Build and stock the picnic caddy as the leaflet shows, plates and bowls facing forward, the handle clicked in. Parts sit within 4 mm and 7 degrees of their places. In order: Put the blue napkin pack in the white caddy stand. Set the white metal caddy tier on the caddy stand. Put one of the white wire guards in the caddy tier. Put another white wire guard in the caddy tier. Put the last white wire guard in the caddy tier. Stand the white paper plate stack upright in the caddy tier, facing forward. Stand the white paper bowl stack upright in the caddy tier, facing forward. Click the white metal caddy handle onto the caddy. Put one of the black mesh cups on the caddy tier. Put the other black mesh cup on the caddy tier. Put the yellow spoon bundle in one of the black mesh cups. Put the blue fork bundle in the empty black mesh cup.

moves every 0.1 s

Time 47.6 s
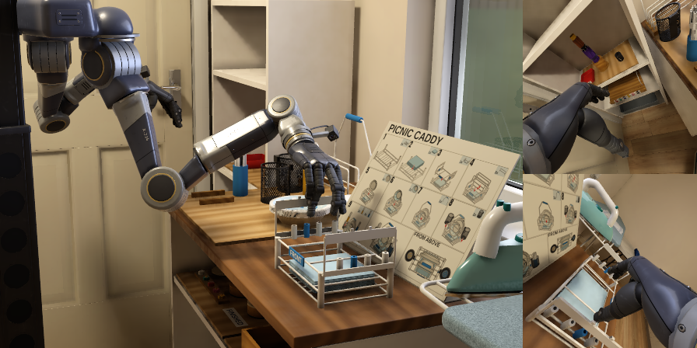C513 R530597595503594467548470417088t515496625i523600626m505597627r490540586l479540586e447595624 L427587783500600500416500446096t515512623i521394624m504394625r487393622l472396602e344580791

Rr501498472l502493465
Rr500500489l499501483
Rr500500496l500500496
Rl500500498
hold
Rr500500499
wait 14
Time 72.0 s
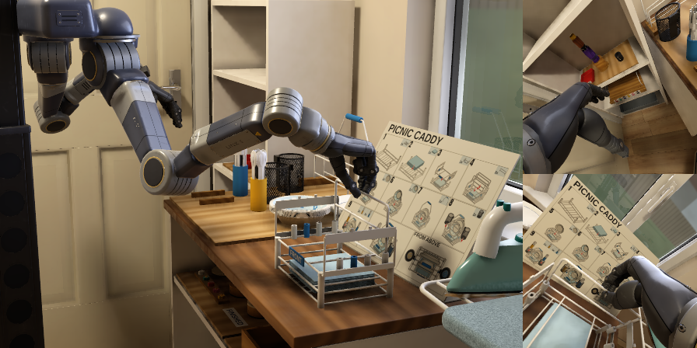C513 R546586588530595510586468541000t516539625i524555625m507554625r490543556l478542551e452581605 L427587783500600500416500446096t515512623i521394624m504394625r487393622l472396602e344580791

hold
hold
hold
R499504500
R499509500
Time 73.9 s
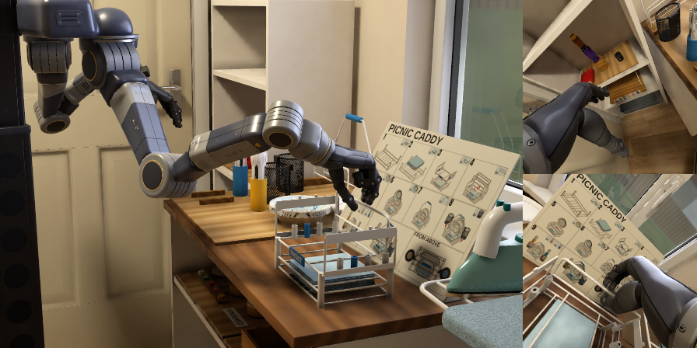C513 R546591588530595510586468541016t515532625i524563625m507561625r490541558l478541553e451583606 L427587783500600500416500446096t515512623i521394624m504394625r487393622l472396602e344580791

Rt500499499r500499503l501499505
Rr500501505l501499504
Rl501499504
hold
Rr500500502
hold
Rr500499501
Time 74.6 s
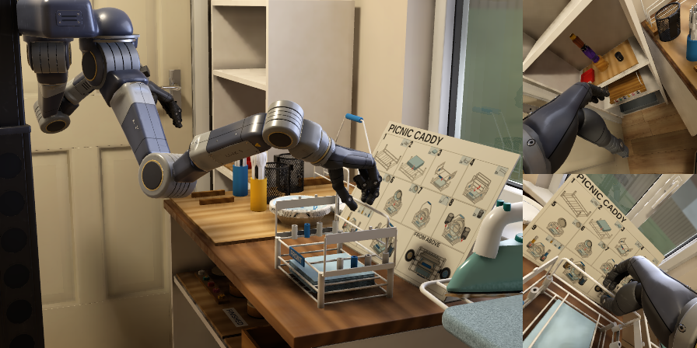C513 R546591588530595510586468541017t515531624i524562625m507562625r490541565l479539559e451583606 L427587783500600500416500446096t515512623i521394624m504394625r487393622l472396602e344580791

R497494500m500501500r500499501
R494486499
R493479507
R493477524
R494478542e498507508
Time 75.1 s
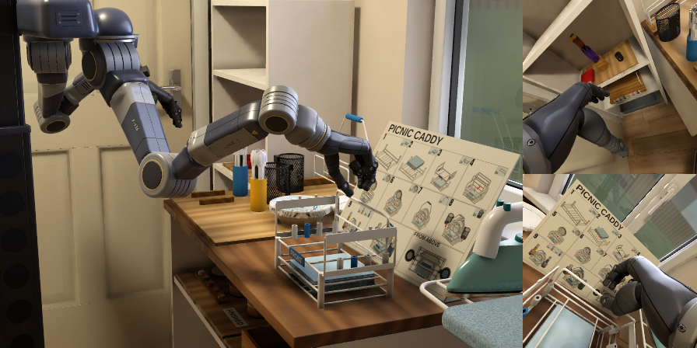C513 R544584592530595510586468541017t515531624i524562625m507563625r490540566l479539559e451583606 L427587783500600500416500446096t515512623i521394624m504394625r487393622l472396602e344580791

R495482555
R496485562500501500500
R497488565
R497491565501501500500
R497494564
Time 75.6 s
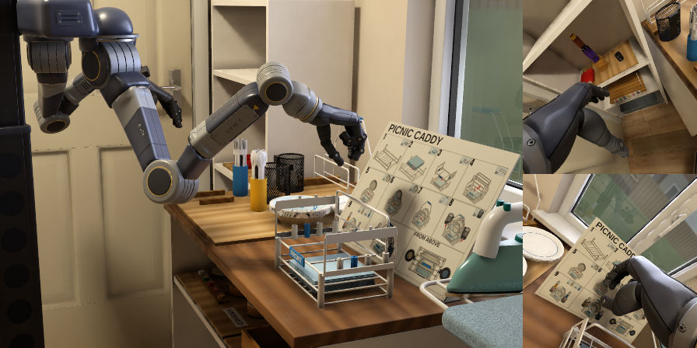C513 R543576625530595510586468540017t515531624i524562625m507563625r490540566l479539559e452589616 L427587783499600500416500446096t515512623i521394624m504394625r487393622l472396602e344580791

R497498564501501500500
R497502565e504506518
R497506565501501500500e503506518
R497509563501501500500
R498512563501501500500
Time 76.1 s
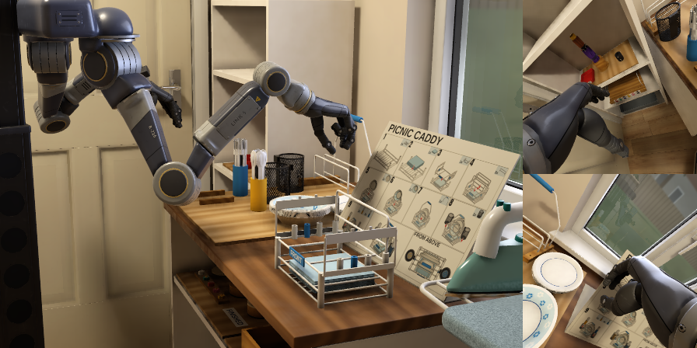C513 R543578661530595510587468537017t515531624i524562625m507563625r490540566l479539559e454593626 L426587783500600500416500446096t515512623i521394624m504394625r487393622l472396602e344580791

R498513563
R498515563501501500500
R499514563
R499513563501501499500
R499513563e512494523
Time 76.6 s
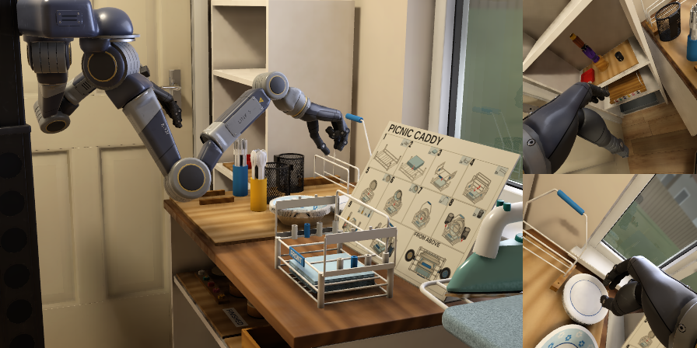C513 R544586696530595511588468536017t515531624i524562625m507563625r490540566l479539559e458593639 L426587783500600500416500446096t515512623i521394624m504394625r487393622l472396602e344580791

R499513563501501499500e514491524
R500513562501501499500
R501514562501501499500
R501514561501501499500
R501514555501501499500
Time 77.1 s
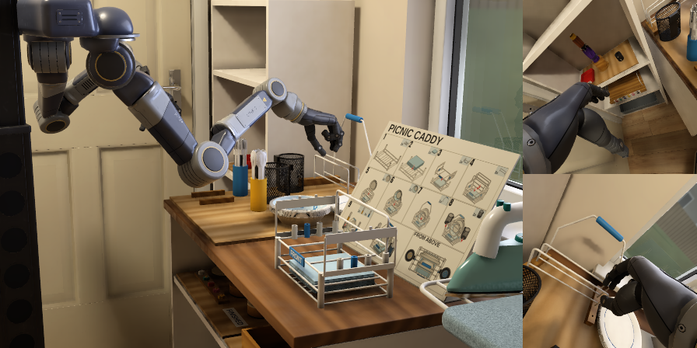C513 R545594730532594511588467534017t515531624i524562625m507563625r490540566l479539559e466587655 L426587783500600500416500446096t515512623i521394624m504394625r487393622l472396602e344580791

R502514546
R503513532
R504513515
R503510504
hold
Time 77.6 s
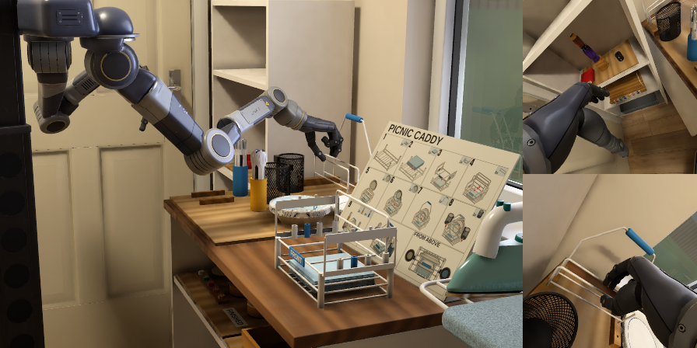C513 R547602746532594511588466533017t515531624i524562625m507563625r490540566l479539559e468583665 L426587783500600500416500446096t515512623i521394624m504394625r487393622l472396602e344580791

hold
R500499498
hold
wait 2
R500499498
hold
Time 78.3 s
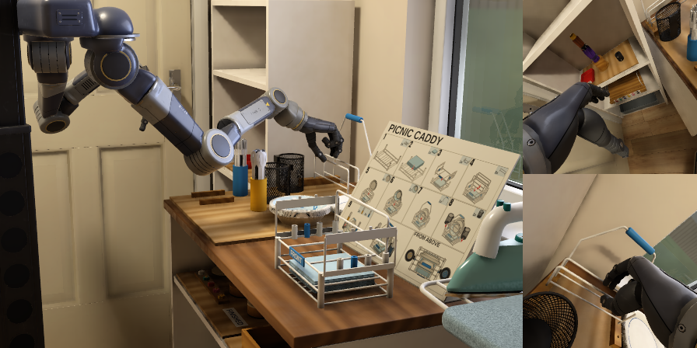C513 R547602746532594511588466533017t515531624i524562625m507563625r490540566l479539559e468583665 L426587783500600500416500446096t515512623i521394624m504394625r487393622l472396602e344580791

R500499498
hold
hold
R501504500501500500500
R503508501
R503509500
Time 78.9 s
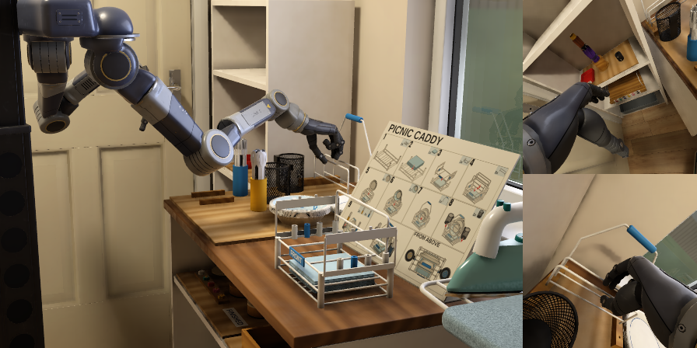C513 R548603746532594512588466533017t515531624i524562625m507563625r490540566l479539559e468583665 L426587783500600500416500446096t515512623i521394624m504394625r487393622l472396602e344580791

R502507500
R501504500
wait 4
R499499499
hold
R499499499
hold
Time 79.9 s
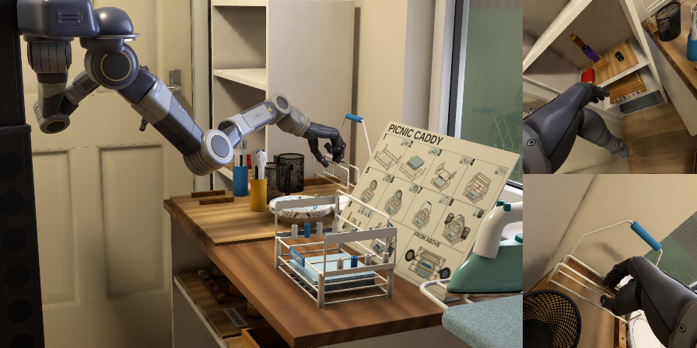C513 R549605746532594512588466533017t515531624i524562625m507563625r490540566l479539559e468583665 L426587783500600500416500446096t515512623i521394624m504394625r487393622l472396602e344580791

hold
Rt500504500i500496500m500495500
hold
Rt500504500i500496500m500494500
Rt500504500i500496500m500494499
Ri500496500m500494499
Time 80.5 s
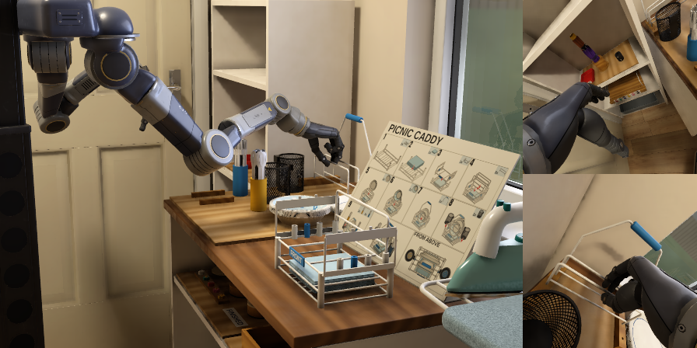C513 R549605746532594512588466533007t515535624i524558625m507556625r490540566l479539559e468583665 L426587783500600500416500446096t515512623i521394624m504394625r487393622l472396602e344580791

Rt500504500i500496500m500495500
Rt499500500i500495500m499500500
Rt500499500i500495500
Rt500504499i499499500m499497499
Rt501510497i499499498m500495498r500500498l500500499
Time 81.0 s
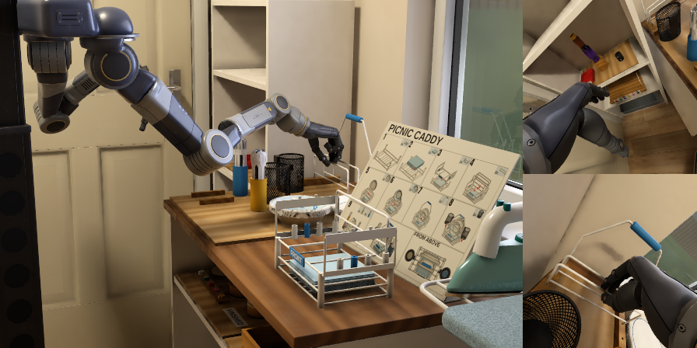C513 R549605746532594512588466533003t515535625i524553626m506554625r490540566l479539559e468583665 L426587783500600500416500446096t515512623i521394624m504394625r487393622l472396602e344580791

Rt501514496i498497498m500494498r500500497l501500497
Rt501512496i499496498r500500497
Rr500500497l501501497
Rt501510497m499493497r500500497
R499495499r500500497l500500498
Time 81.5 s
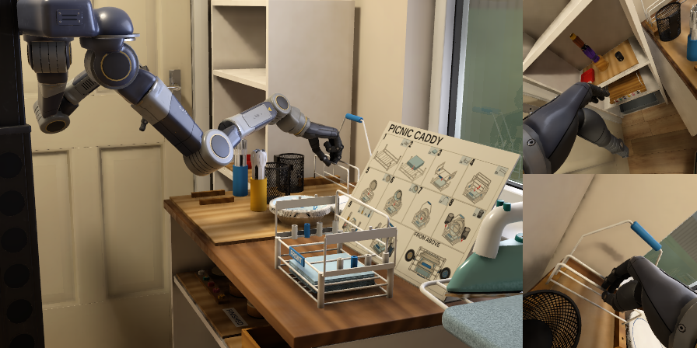C513 R549605746532594512588466533001t515538624i524554625m506553626r490540561l479540555e468583665 L426587783500600500416500446096t515512623i521394624m504394625r487393622l472396602e344580791

R499488499r500500497l500500498e506495500
R500480499
R500474499r500501497l500501498
R499471495
R499472487
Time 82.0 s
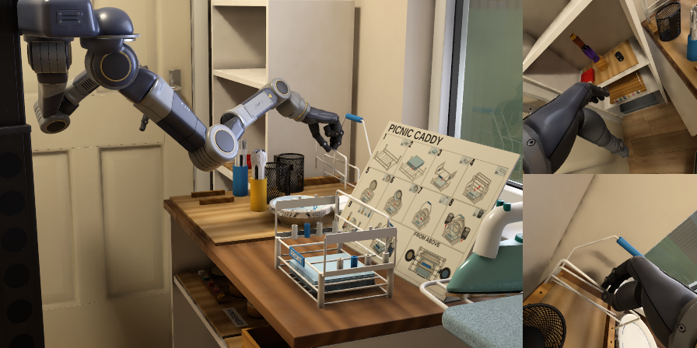C513 R549595746532594512588466533000t516538624i524554625m506552625r490541557l479540552e471581665 L426587783500600500416500446096t515512623i521394624m504394625r487393622l472396602e344580791

R500472475500501500500t501511496m500495497r499501499l500501499
R499472462
R499472453
R498473451r500502499e501504474
R497475450e500503474
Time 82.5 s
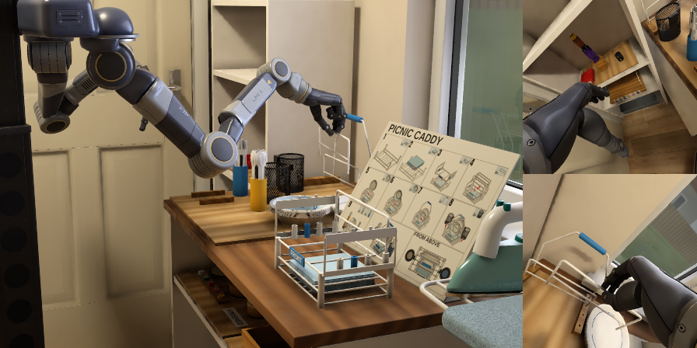C513 R548580726533594512588465532000t516538624i524554625m506552625r490542556l478541551e471583655 L426587783500600500416500446096t515512623i521394624m504394625r487393622l472396602e344580791

R496477449e499503475
R496478449
R495479449
R493480448
R492481448
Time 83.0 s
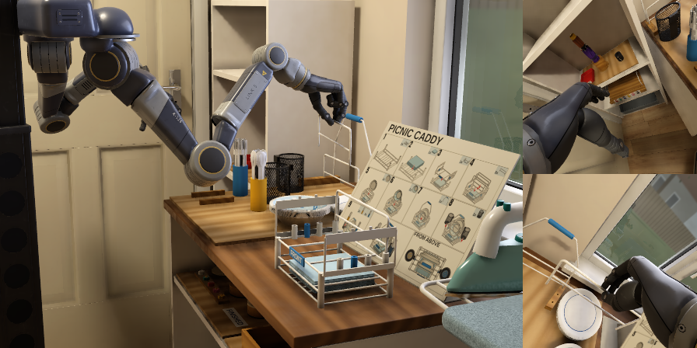C513 R545569698533594512588465532000t516538624i524554625m506552625r490543556l478541551e469585642 L426587783500600500416500446096t515512623i521394624m504394625r487393622l472396602e344580791

R491483448
R489485447500501501500
R488487447
R488488447e492501477
R488490447e491501476
